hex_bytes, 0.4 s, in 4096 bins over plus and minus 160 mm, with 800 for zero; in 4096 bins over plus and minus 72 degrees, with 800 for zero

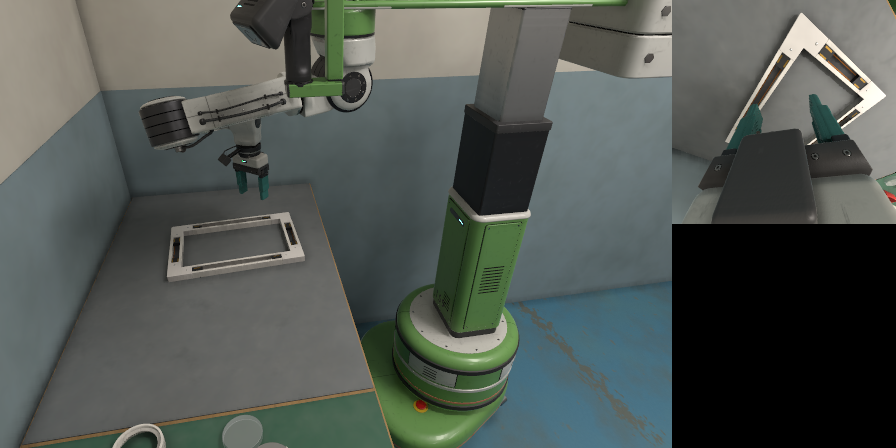R -244 591 1149, 0 100 1, 87 0 -49, 69. Base. Camera 718, 0 52 85, 100 0 0

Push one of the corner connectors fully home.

2EC5EE649800800800000800800800
